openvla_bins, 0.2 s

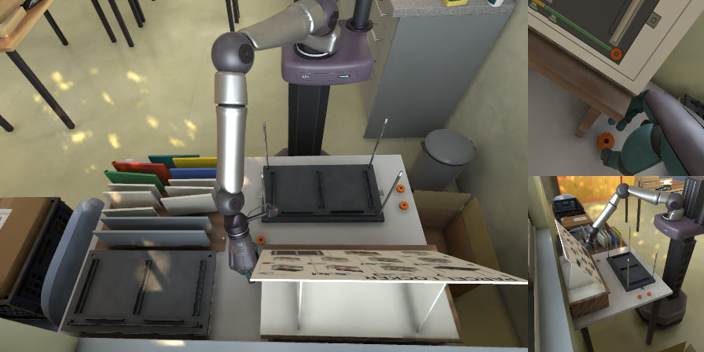R -21 261 896, 23 51 83, 4 85 -53, 32, tips 15 23 125, 24 71 126, 7 70 125, -10 40 66, -21 39 59. Base. Camera 917, -6 -57 -82

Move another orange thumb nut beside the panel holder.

129 133 136 127 129 130 85 128 128 128 128 128 128 128 128 128 128 128 128 128 128 128 128 128 128
